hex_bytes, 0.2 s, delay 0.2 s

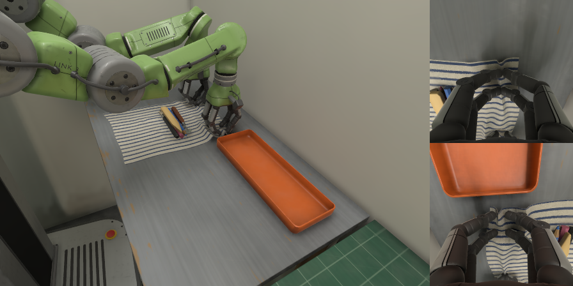R 49 434 636, 1 100 0, -89 1 -46, 14, tips 18 -16 146, 18 14 145, -18 14 145, -18 -15 146. L -40 436 796, 0 100 0, 89 0 46, 0, tips 18 9 143, 18 -5 142, -18 -5 141, -18 5 142. Base. Camera 448, 5 61 79, 100 -7 0

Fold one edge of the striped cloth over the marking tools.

7FF8117FE800800800FFF80083B7DF8007BF7D58007BC7D38008467D27FD7EB808800800800FFF80080E8188007EE8148007EE813800816812800800800
